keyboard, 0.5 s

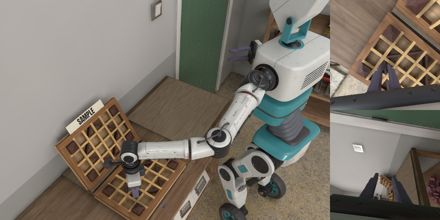R 368 875 1386, -97 0 -24, 0 100 0, 45. L -121 1027 621, 0 100 1, -21 0 98, 18. Base. Camera 1070, 0 68 73, 100 0 0

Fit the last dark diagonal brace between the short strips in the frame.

L> r3 x18
